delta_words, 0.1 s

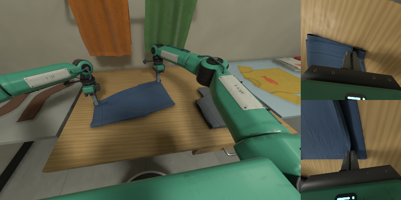R 58 445 635, 4 97 -24, -29 24 93, 2. L -321 443 405, 3 97 -25, -29 25 92, 4. Base. Head -9 46. Camera 1252, 0 72 69, 100 0 0

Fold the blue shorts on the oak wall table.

R up 1 tipaway 0 close 2 L right 0 tipaway 0 close 1 B500500500
